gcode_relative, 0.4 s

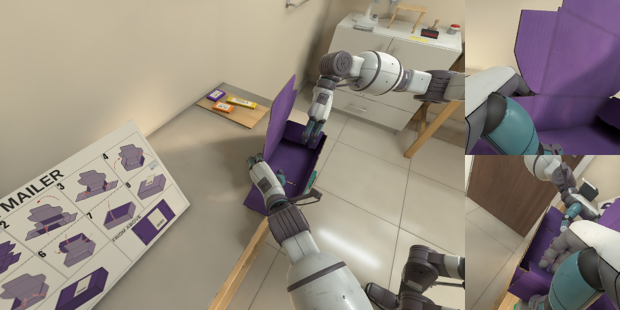R 686 -100 854, 1 4 -100, -10 99 4, 45, tips 22 33 152, 30 96 155, 6 100 154. L 744 111 826, 20 -80 -57, -93 3 -36, 54, tips 30 -23 153, 29 -101 155, 6 -96 154. Base. Camera 581 588 1416, 38 -56 -74, -82 -58 2

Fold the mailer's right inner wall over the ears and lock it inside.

T1 G91 G1 X0.2 Y-0.8 Z0.2 A0.0 B0.0 C0.0 S29.4
T2 G91 G1 X-0.3 Y0.6 Z5.2 A0.0 B-0.2 C2.8 S83.8
T2 M100 (thumb) 0.3 15.7 -0.7
T2 M100 (index) -0.2 -14.7 0.1
T2 M100 (middle) 0.0 -16.9 0.2
